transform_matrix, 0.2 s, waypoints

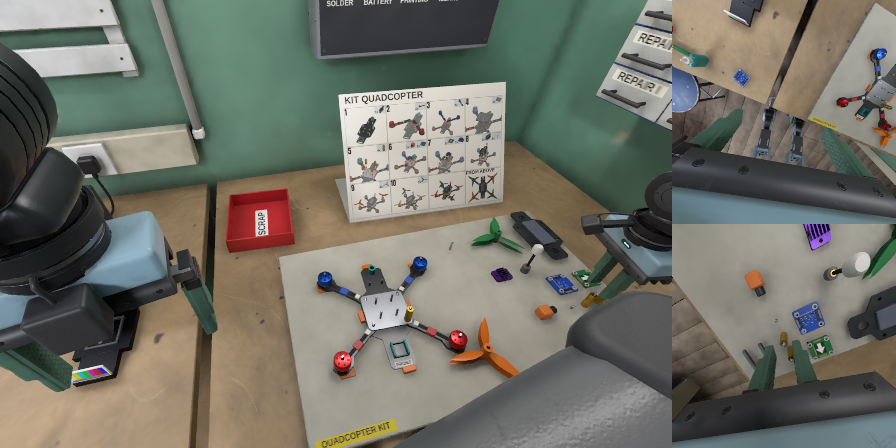R 275 -614 896, -1 0 -100, 92 -39 0, 24. L 360 68 1097, 0 0 -100, 0 -100 0, 110. Base. Head -25 43. Camera 164 -35 1368, 66 -31 -68, -42 -91 0
right matrix: 0.392 0.920 -0.006 0.275 0.920 -0.392 -0.001 -0.614 -0.003 -0.005 -1.000 0.896; gripper: 0.024
left matrix: 1.000 0.002 0.002 0.360 0.002 -1.000 0.000 0.068 0.002 0.000 -1.000 1.097; gripper: 0.110
base: 0.000 0.000 0.000
head: -0.435 0.752

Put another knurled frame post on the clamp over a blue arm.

right matrix: 0.393 0.920 -0.006 0.275 0.920 -0.393 -0.001 -0.615 -0.003 -0.005 -1.000 0.886
left matrix: 1.000 0.000 0.000 0.360 0.000 -1.000 0.000 0.068 0.000 0.000 -1.000 1.096
base: 0.000 -0.001 0.001
